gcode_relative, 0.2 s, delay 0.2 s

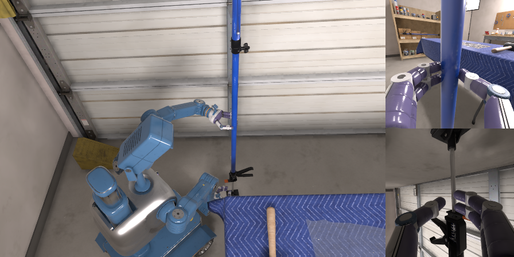R 559 -98 176, 93 8 -35, -9 100 0, 13, tips 0 -15 146, 12 14 147, -12 15 146. L 629 -79 811, 17 -98 1, -98 -17 0, 24, tips 0 21 145, 12 -20 146, -12 -20 147. Camera -189 -842 2216, 36 50 -78, 74 -67 -9

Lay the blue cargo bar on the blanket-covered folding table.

T1 G91 G1 X-0.1 Y0.2 Z9.0
T2 G91 G1 X0.0 Y0.0 Z0.0 A0.0 B0.0 C0.0 S9.0
